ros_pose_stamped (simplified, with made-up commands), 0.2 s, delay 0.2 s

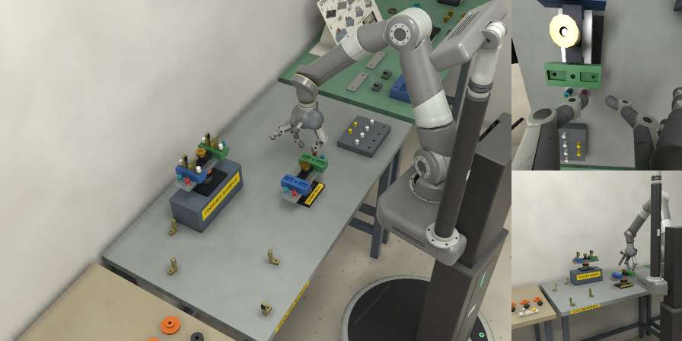R 535 27 128, -1 -1 -100, 98 20 -1, 29, tips 0 -27 176, 30 125 157, 0 25 178, -30 125 157. Base. Camera -455 1213 1494, 53 -49 -69, -72 -69 -6
pose: {position: {x: 0.5347, y: 0.0270, z: 0.1282}, orientation: {x: -0.634, y: -0.773, z: 0.006, w: 0.003}}
gripper: {position: 0.0289}
thumb: {thumb_x: 0.0000, thumb_y: -0.0268, thumb_z: 0.1756}
index: {index_x: 0.0303, index_y: 0.1247, index_z: 0.1566}
middle: {middle_x: 0.0000, middle_y: 0.0254, middle_z: 0.1780}
ring: {ring_x: -0.0303, ring_y: 0.1247, ring_z: 0.1570}
base: {forward: 0.0000, left: 0.0000, turn_left: 0.000}

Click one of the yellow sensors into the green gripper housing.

pose: {position: {x: 0.5337, y: -0.0154, z: 0.1530}, orientation: {x: -0.661, y: -0.750, z: -0.002, w: -0.001}}
gripper: {position: 0.0000}
thumb: {thumb_x: 0.0000, thumb_y: -0.0039, thumb_z: 0.1674}
index: {index_x: 0.0303, index_y: 0.1176, index_z: 0.1627}
middle: {middle_x: 0.0000, middle_y: -0.0094, middle_z: 0.1637}
ring: {ring_x: -0.0303, ring_y: 0.1171, ring_z: 0.1636}
